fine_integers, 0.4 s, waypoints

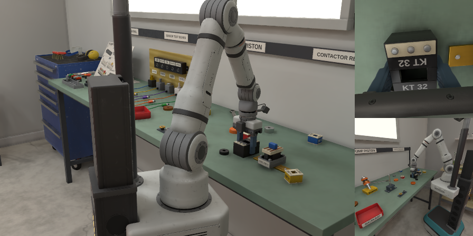R 399 261 22, 0 0 -100, 30 -95 0, 56. Camera -245 -931 567, 28 91 -30, 96 -30 -1
39941,26149,2230,31002,4843,3,5561

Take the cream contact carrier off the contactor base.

39940,26144,2206,31002,4846,13,8161
